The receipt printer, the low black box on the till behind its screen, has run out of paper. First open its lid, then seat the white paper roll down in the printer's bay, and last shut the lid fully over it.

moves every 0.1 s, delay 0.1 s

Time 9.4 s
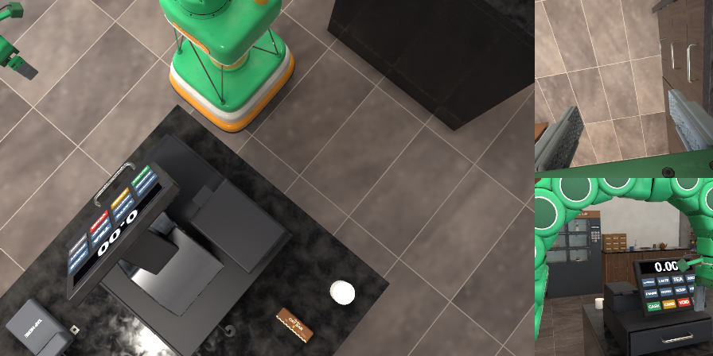C581 R351762360500600499575500434094e398677406

hold
R506501497500498502500
R516502492500494504500
R526503487500490507500
R534502483499488509494
R537501480498487510500
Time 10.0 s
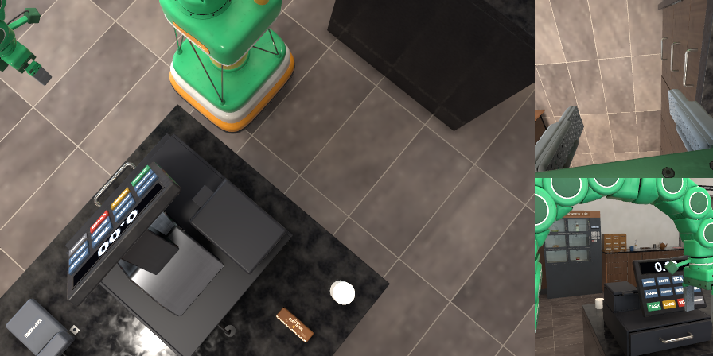C581 R359764356491600499582506442088e406676404

R539503480499486510495
R539502479499485510500
R539503480499486510495
R539503479499486510500
R539502479499486509496
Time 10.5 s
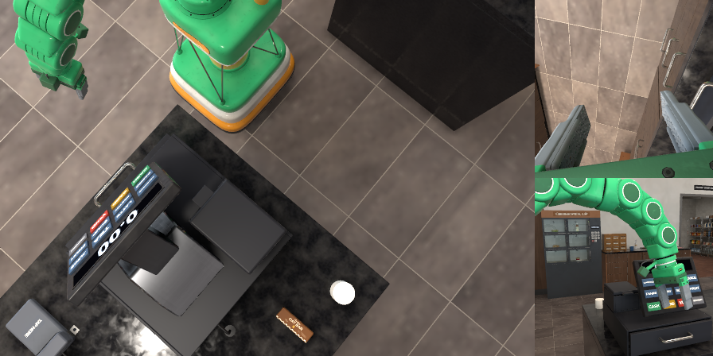C581 R381765344472596493591524466078e432675401

R539503480499486509500
R539502479499486510495
R539501478499486510500
R540502479499486509495
R540503479499485509500
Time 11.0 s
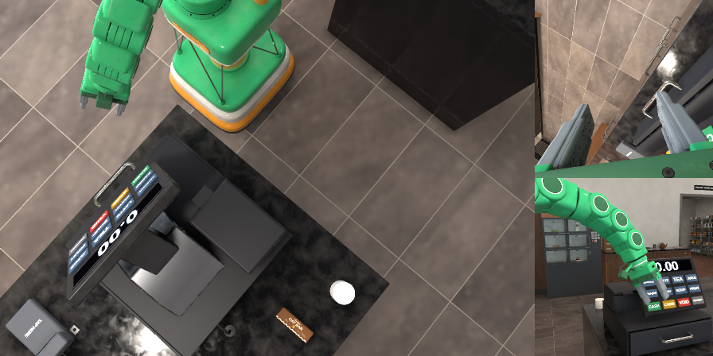C581 R400767333458589484591540488069e457679398

R540503479499485510495
R539503479499486510500e533511501
R539502478499486510497e523507501
R540502478499486509500e518505501
R541502478499485509500e519506500
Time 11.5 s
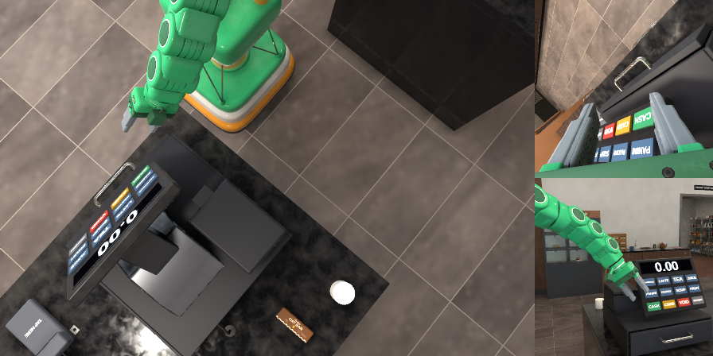C581 R424769319447579468580559513056e476685398

R541502478499485510500e520507499
R540502478499486510500e519507496
R540503478499486510500e516507494
R541503478499485510500e515507493
R541502478499485510500e515507493
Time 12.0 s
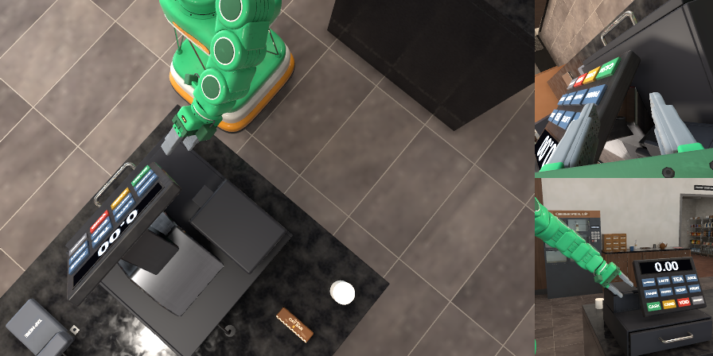C581 R446770307443567453560573532056e487689396

R541502478499486509500e517508492
R537502480499487508500e516508492
R530502484499489507500e513507494
R520501490500493505500e508504496
hold
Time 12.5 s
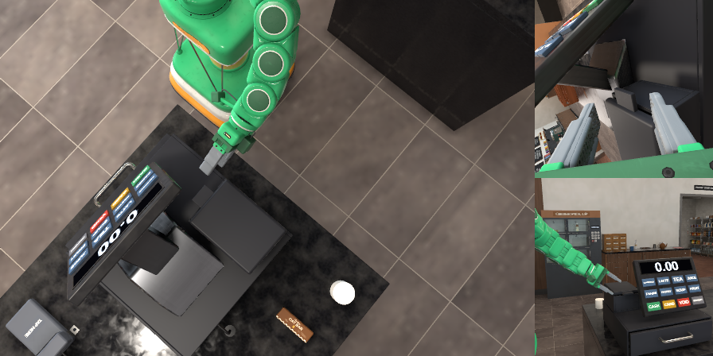C581 R466771296445558439539582543056e496694392

R501499499
hold
hold
R496504494
R489512486
R483519479
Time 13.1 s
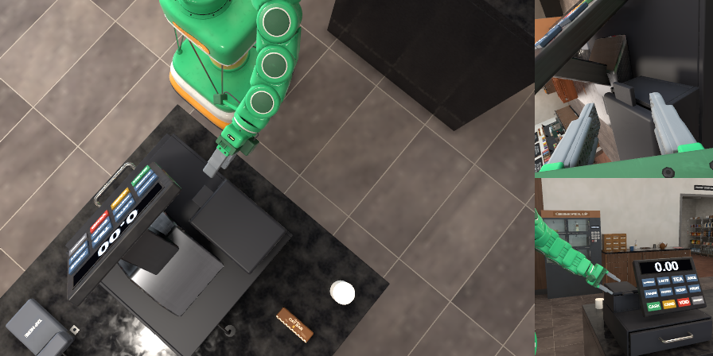C581 R466772295446557439538582543056e497694391

R480523474
R480520477
R485512483500498501497
R491501490501497502500
R495489496503496504492
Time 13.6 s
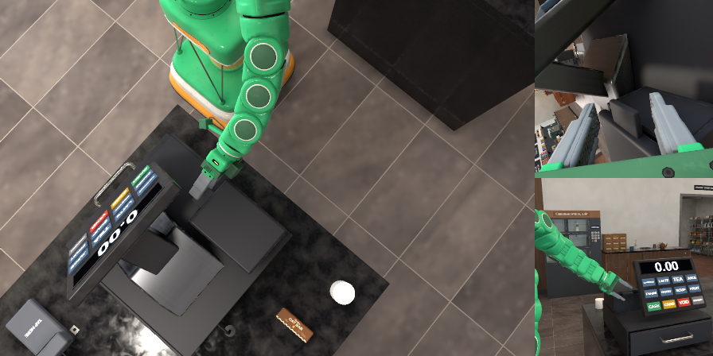C581 R457782283446557439537582544053e495702378

R499477498505494507500
R501467497507492510493
R504463495508490511500
R506462494508490512500
R509463492508490512500e487484501
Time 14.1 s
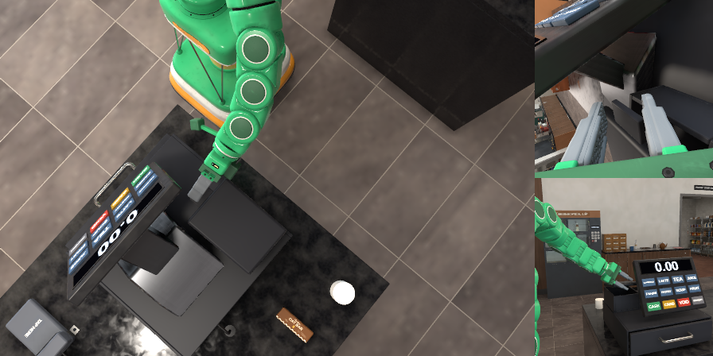C581 R456768281445557438519580557039e488694379

R510464490508491512500e490487498
R513467489508490512500e496490497
R515468488507490512497e500493496
R516471487508490512500
R517472485508490513500
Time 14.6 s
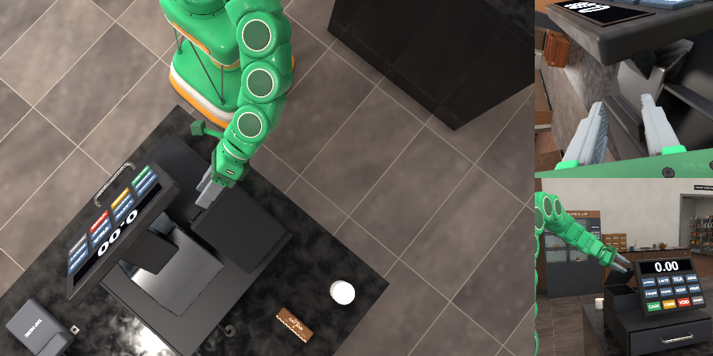C581 R463749276445555437490570570036e483687378

R518475484508490513500
R519478484508491512500
R521480483508490512500
R522481483508490512497
R522483483508491512500
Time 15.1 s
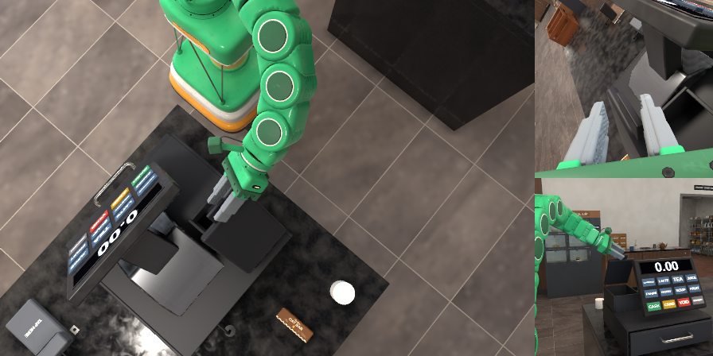C581 R472736267444554437463552577037e488686372

R523486482508490513500
R523488482508490513500
R523489482508491512500
R524492481508491512500
R525493481508490512500
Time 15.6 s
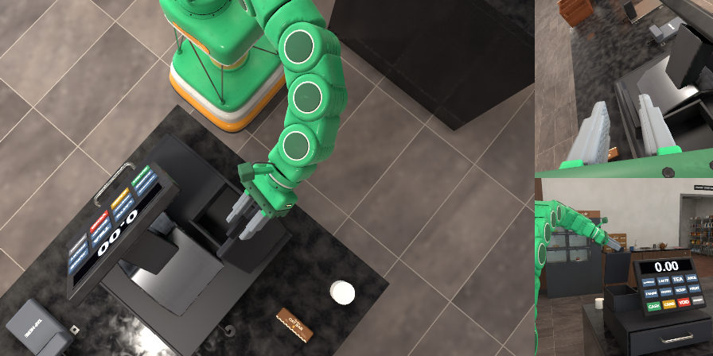C581 R484728258443552436441527576034e498690364

R524495481508490513500
R524497481508491512500
R521499483507492510500
R518501486506493509500
R511499492503495506500
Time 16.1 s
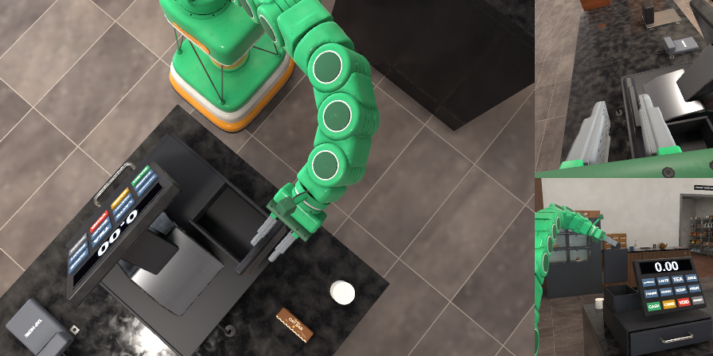C581 R496725248443551436426501567034e510699354

R505502496
R501501499
hold
hold
R505496505
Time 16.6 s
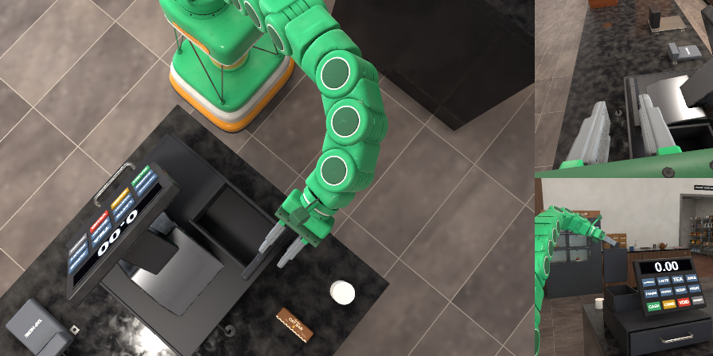C581 R498725246443550435423495563034e512702352

R512490513
R517488516501499500500
R520490514502498500500
R526497508502496499500
R532507501503493499507
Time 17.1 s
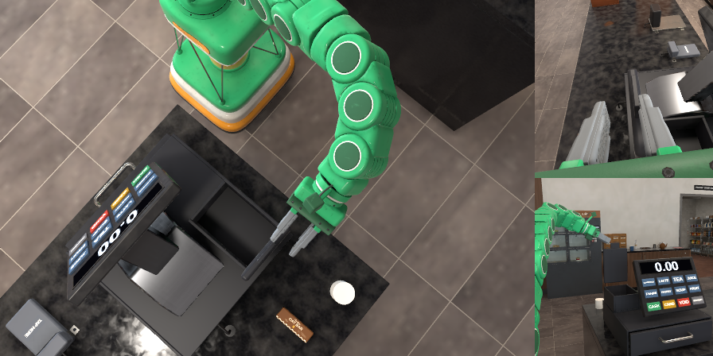C581 R505721251444551434422494562034e516700356

R534519494504491498500
R533529489505490498511
R530536486506489498500
R526541485506489497511
R521545486506489497500
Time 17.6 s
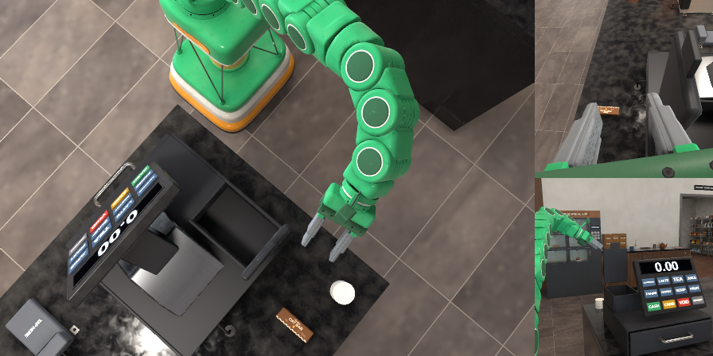C581 R521730248455557431414493550051e522706353

R517547486506488497511
R515549487506488497500
R515548487505488497510e494515489
R514549489506488497500
R515553489506487497507
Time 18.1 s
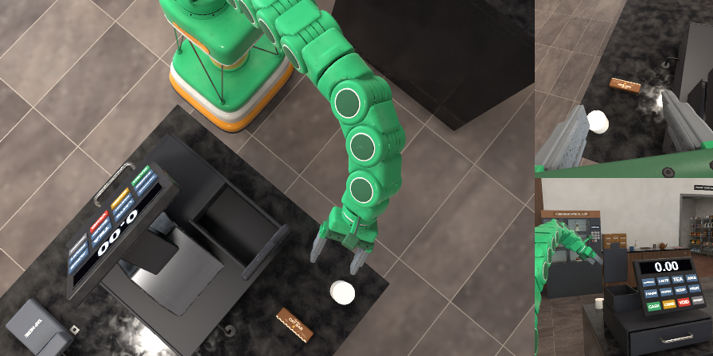C581 R532755240472566430405492530080e520713347

R513551490506488497500
R514548490506488497500
R514547490506488497500
R514547489505489497500
R512548488505489497500
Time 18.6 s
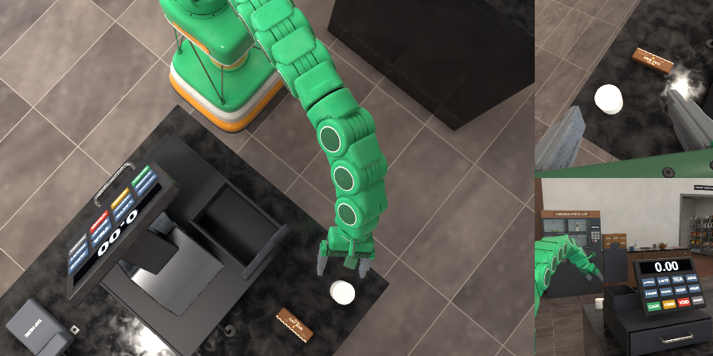C581 R541785233493576435400495505090e517726337

R512547487506488497500e498535480
R511540487505490497500
R508534487503492498500
R504520490501495498500
R500508495
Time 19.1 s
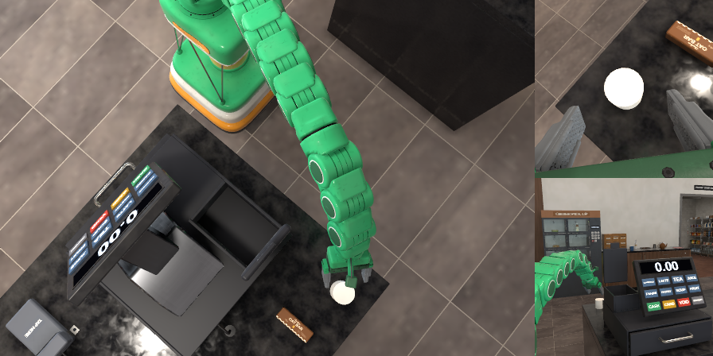C581 R548808226507582443401499486090e517744327

R500502499
hold
hold
R500507496
R501517489500500500495
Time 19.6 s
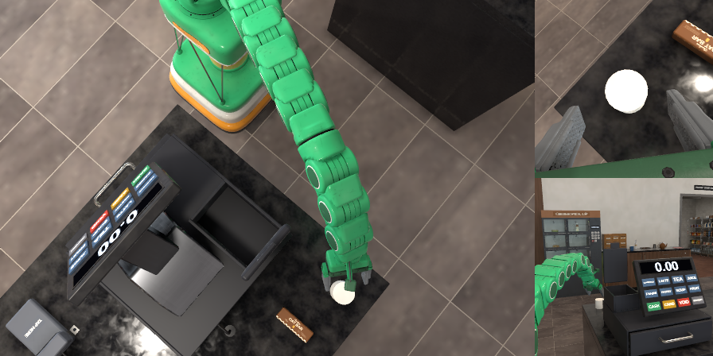C581 R548811225509582443401500485090e517745325

R501525482
R502528478500500500493e501537480
R503530481e499538480
R502523483
R502516489
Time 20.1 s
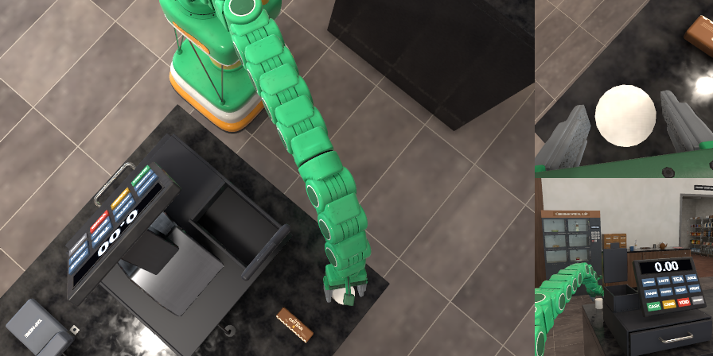C581 R549824216508582444401500485078e518763316

hold
hold
R500499500499500499467
hold
R500500500500500500500
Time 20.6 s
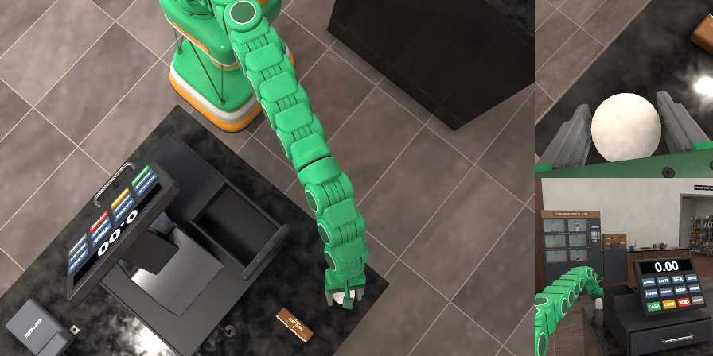C581 R549828213509582443401500485070e518769314

hold
hold
hold
R498489507
R496479515500501500500
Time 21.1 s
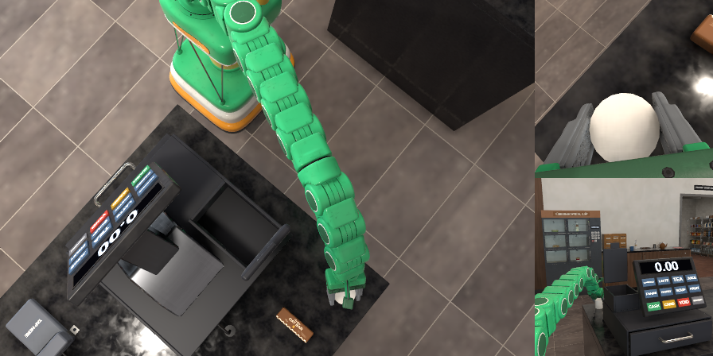C581 R549828213509582443401500485061e518769314

R495472521500504500500
R492474524501506501500
R491473526501506501500
R488475529501507501500
R487475531501508500500
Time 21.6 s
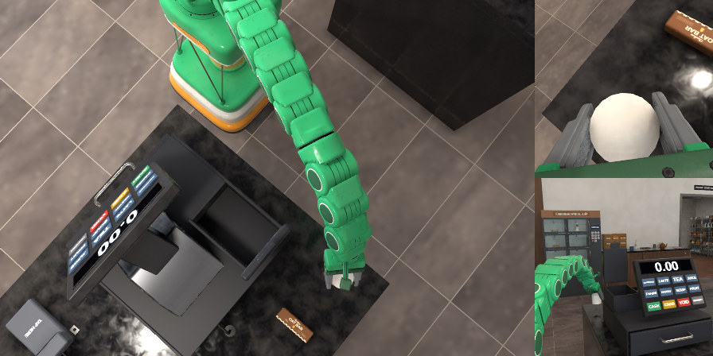C581 R545814226504581442400500493061e516746324

R486473532501508500500
R483474535501509501500
R480472537501510501500
R480470537502510501500
R478471536502510501500
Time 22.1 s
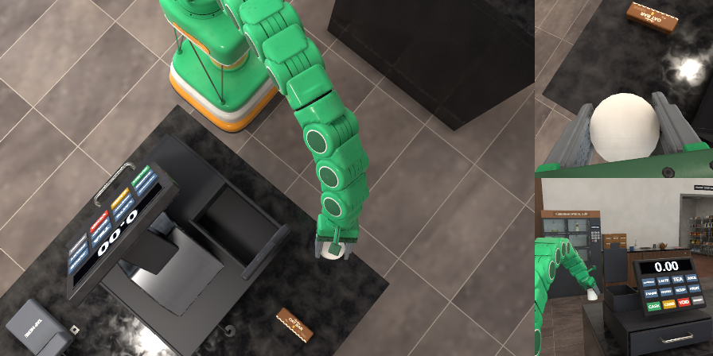C581 R538802244496581441400501507061e512724340

R476470536501510500500
R475470535501510500500e486468528
R472470534501511501500
R470470530501511501500
R467469527501510501500
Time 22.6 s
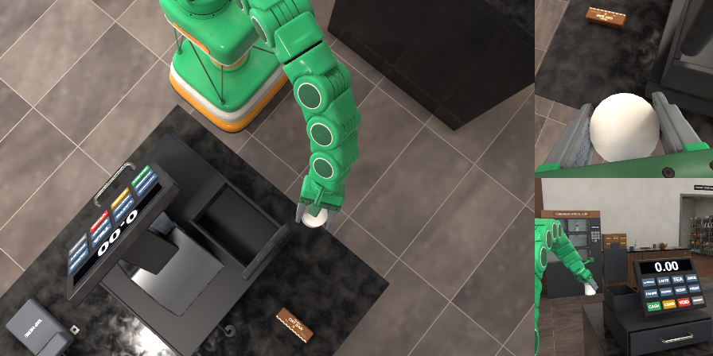C581 R523785266485581443404501526061e505705357

R463471523501510501500
R459471517501511500500
R456476509501510500500
R453480500501510501500
R452487491501510501500
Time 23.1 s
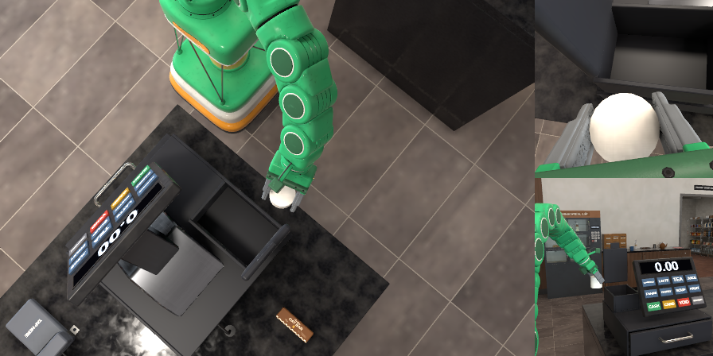C581 R502771276476582448410501543061e494692368

R452495482500510501500
R456502474499510501500
R461509470499510500500
R466516470499510500500
R473523474499508501500
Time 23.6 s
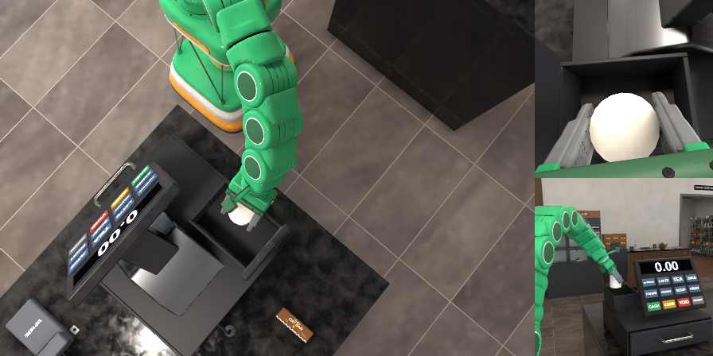C581 R478772265467582454419501559061e483694359

R482529481499506501500
R491532490499505500500
R497533495
R499532498500501500500
R499526500
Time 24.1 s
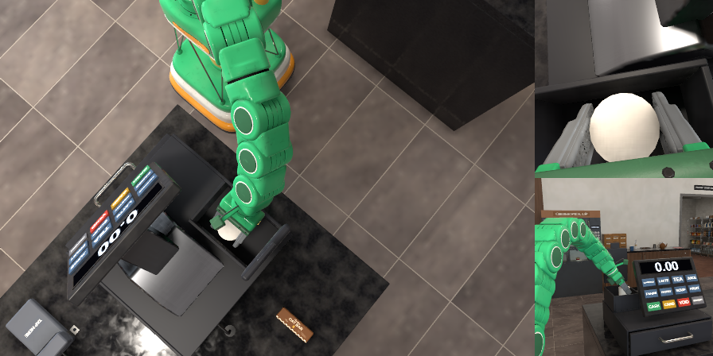C581 R472789258462582456425500566061e483705347

R499516501
R500506500
hold
hold
hold
hold
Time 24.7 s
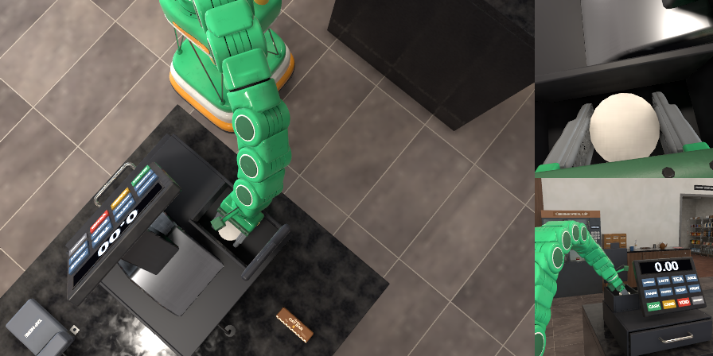C581 R471796258462582457425500566061e484709345

R500501500
R500502500500500500515
hold
hold
hold
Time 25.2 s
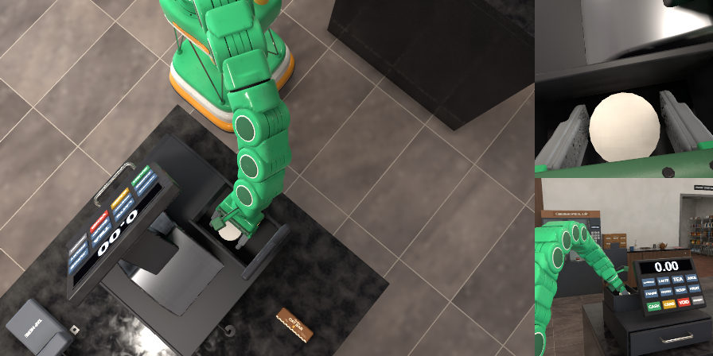C581 R471796258462582457425500566076e484709345

R500497500
R500485500
R501471500
R502459501498500502500
R501452504496500504494e502479518
R504448507494500506500e507478523
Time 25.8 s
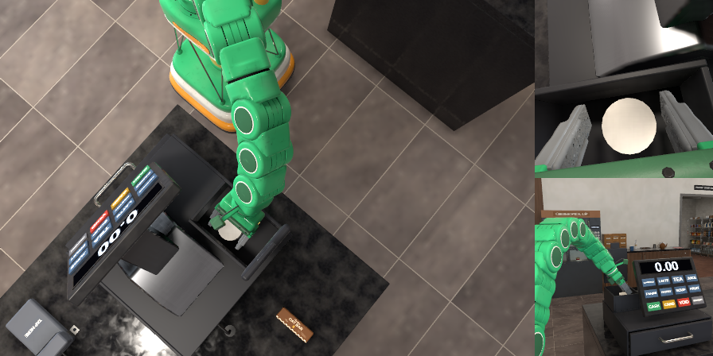C581 R472784258462581455425500566076e484703348

R508447509492500507488e514479528
R510446511491500507500e519481530
R511447512492501508494e520483529
R514449511492501508500e520487526
R517448510491500507493e522489525
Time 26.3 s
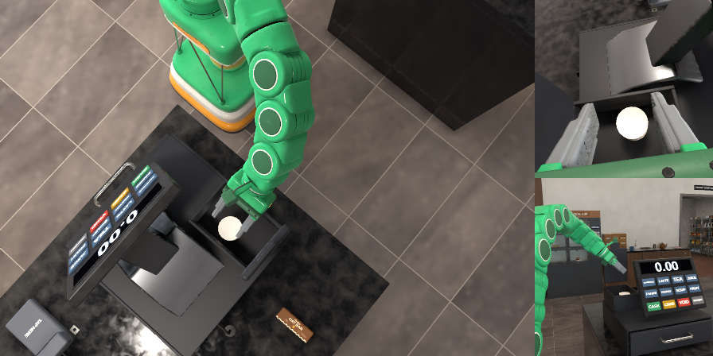C581 R476755264452569445425500566058e491692363

R520448509491500507500e523491523
R523451507492500508500
R527456504492500508500
R531461499491500507500
R531470492492500506500
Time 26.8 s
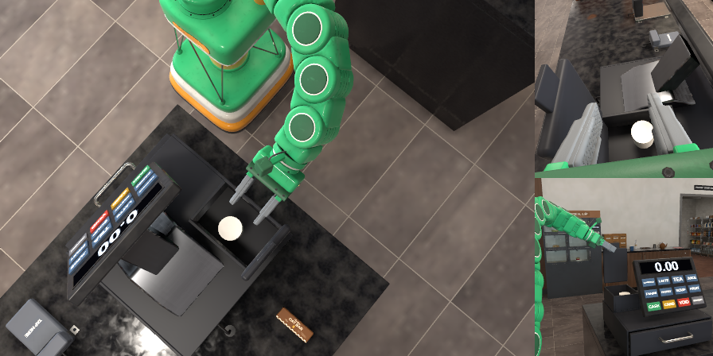C581 R486731268444554437425500566051e503688374

R528483484494500506497
R524494476494500505500
R517503472494500505500
R505507472495500504500
R492511472496499503500
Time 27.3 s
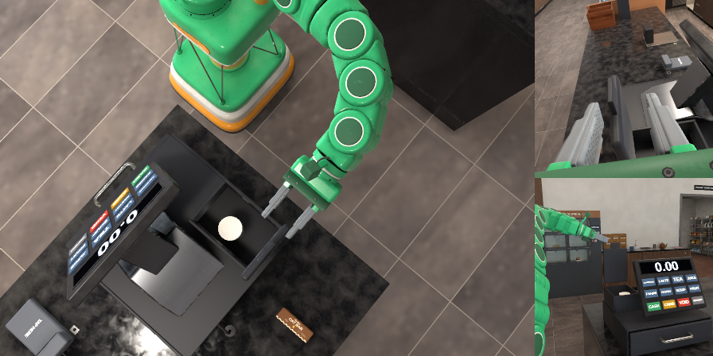C581 R501719260439539431425500566048e515698367

R486510475
R484510479
R489507488500500500500
hold
R500500499
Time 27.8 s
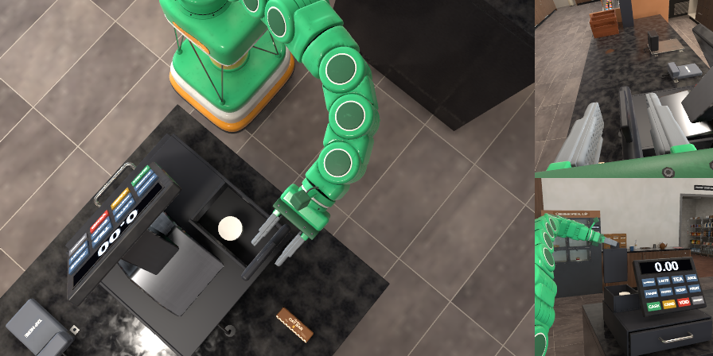C581 R496724247438534430425500566048e512704357

hold
R499500501499500499497
R494501506497502496500
R487501511495503493500
R481503516494505490500
R477504520492506487500
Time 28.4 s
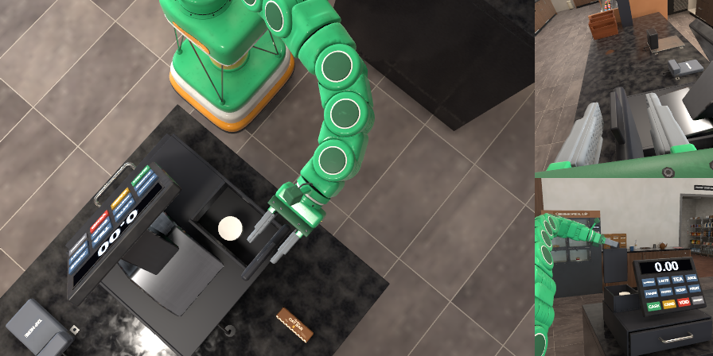C581 R493725249438534429426507567048e511702360

R476506521491507486500
R477507519492507487486
R486505512496505492500e491490509
Re493492500
R501500500
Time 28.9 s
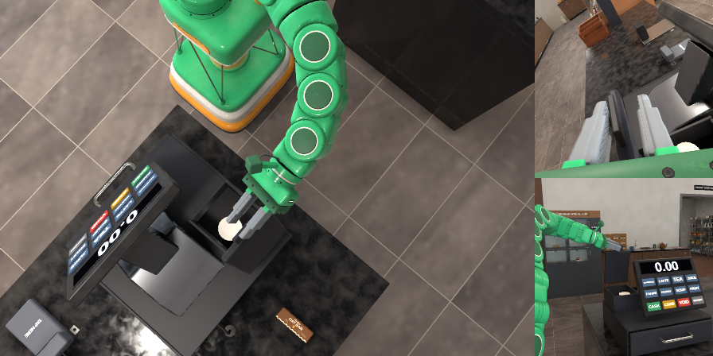C581 R482728259439537430438532571031e505695371

R500500500
R496502503499501498500e495496502
R487508511495503492500
R481513517492506488500
R479513519491507486500
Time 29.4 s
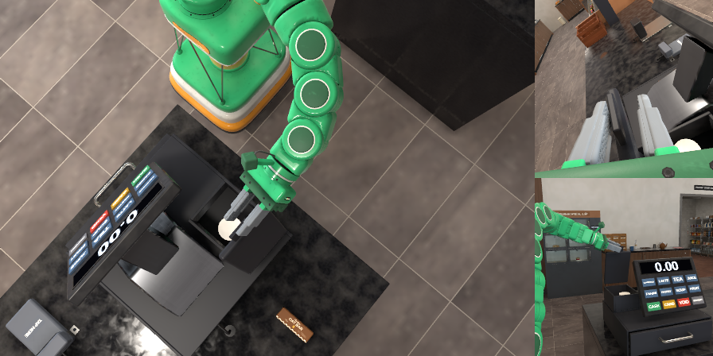C581 R480731261439538430442538572031e503693372

R478518519492508486500
R480519517492508486500
R480521517492508487500
R482522516491508487500
R483525515492508486500
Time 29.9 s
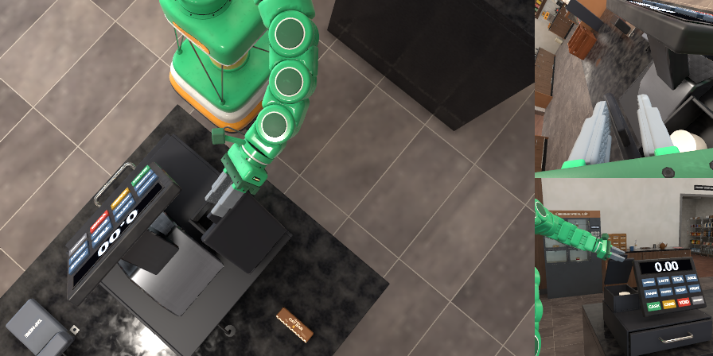C581 R469739270440541431462561570031e500692381

R484527514492508486500
R485528513492508486500e496506505
R485530513492508487500e493504501
R490531510492508487500e495506499
R491534509492508486500e499510496
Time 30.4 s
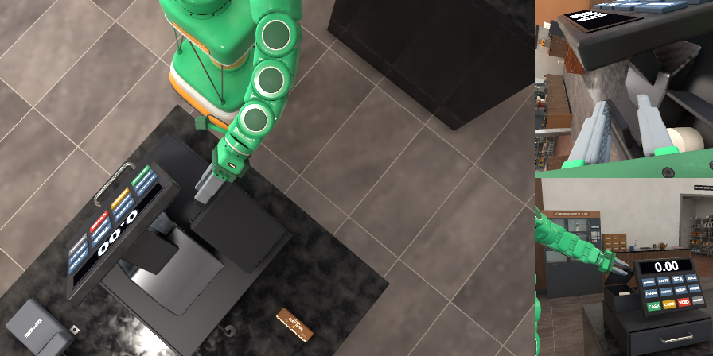C581 R460756279441544432492580559031e499696385

R492534508492508486500e502513495
R494535506492509486500e504515493
R495536504493508487500e507518492
R497531503494507489500e509518493
R500523501495506491500e507514494
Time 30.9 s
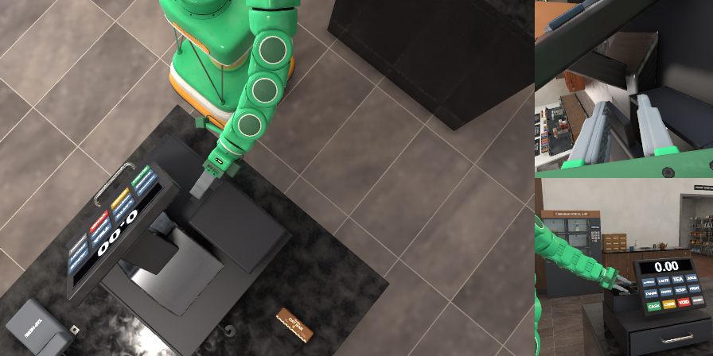C581 R456773282442548434519587546031e502705382

R501515500497504494500e503507495
R500509500499502497500e500503496
hold
hold
hold
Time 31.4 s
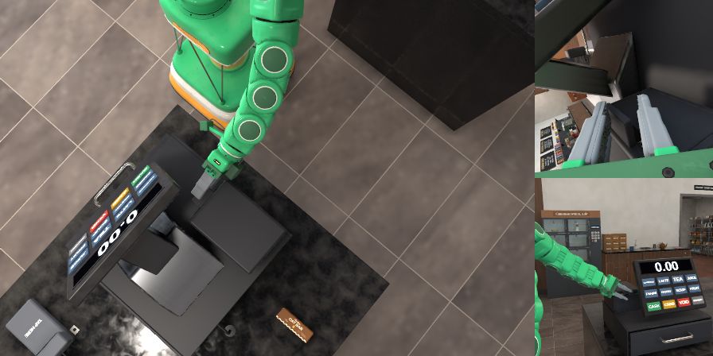C581 R456783283443550435533587537031e504710380

hold
R500501500
R500502500
R500502500
R500502500
R500502500
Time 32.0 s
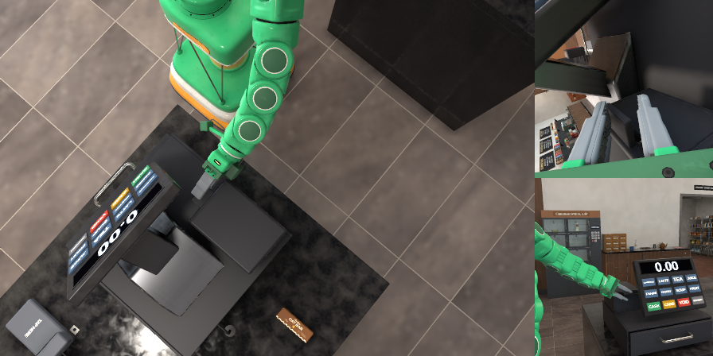C581 R456784283443550435533587538031e504710380

R500502501
R499503501
R500500500
hold
hold
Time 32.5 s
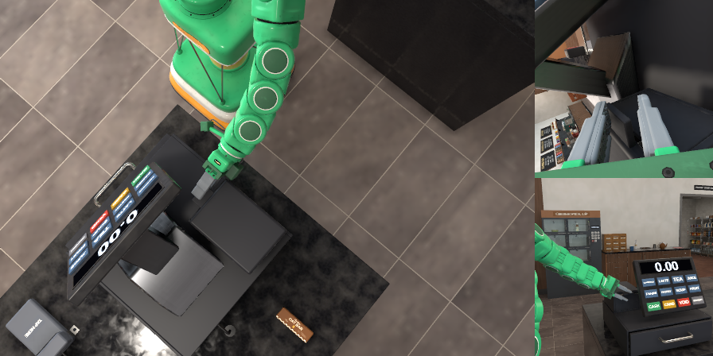C581 R456784283443550435533587537031e505711380

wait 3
R499500500
hold
Re494495498
Re491493496
R502499502500500500511
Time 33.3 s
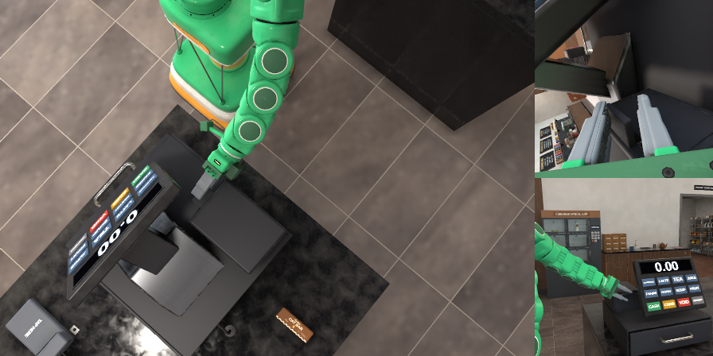C581 R456784283443550435533587538031e504710379

R508493509e497490508
R514485516500500500519e496483516
R520479523e491475521
R523474527500500500523e488472525
R523469526
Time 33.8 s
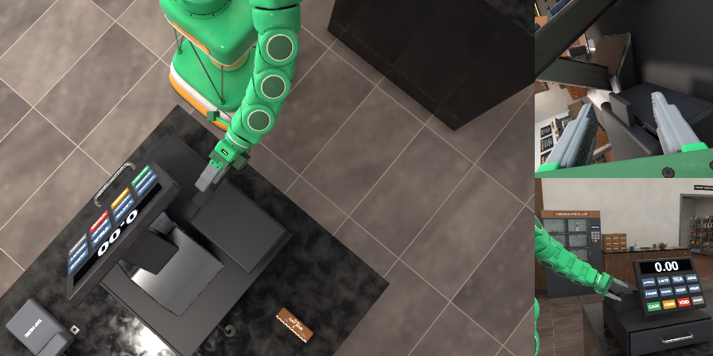C581 R462779289443550435533587537060e501702385

R519466522501501500516
R515469517
R511476513
R505486507
hold
